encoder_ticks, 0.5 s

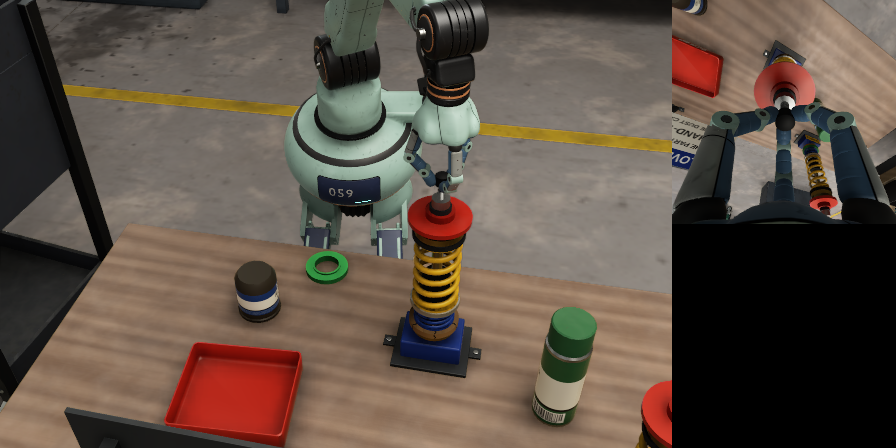R joints -22 19 64 -4 88 -58, 490 186 394, -1 0 -100, 18 98 -1, 14, tips 0 -15 144, 14 9 144, -11 6 142. Torso joints 166. Base. Camera 1410 129 1097, -75 -9 -65, -8 100 -4
1796,2261,2775,2001,3047,1392,14,0,-15,144,14,9,144,-11,6,142,166,0,0,2048

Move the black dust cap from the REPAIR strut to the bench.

1794,2264,2740,2001,3079,1391,23,0,12,126,-20,-14,112,21,-9,116,166,0,0,2048
